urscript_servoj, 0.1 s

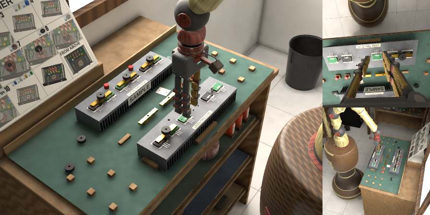R joints 48 -4 42 109 0 33 8, 311 -313 125, 0 0 -100, 83 56 0, 41. Torso joints 218. Base. Camera 616 502 890, -20 -72 -67, -96 28 -2
servoj([0.8423, -0.0737, 0.7289, 1.8982, 0.0043, 0.5811, 0.1362])
rq_move(176)
set_torso([0.218])
set_base([0.000, 0.000, 0.0000])

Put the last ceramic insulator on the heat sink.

servoj([0.8863, 0.0043, 0.6850, 1.8012, 0.0243, 0.6821, 0.3820])
rq_move(163)
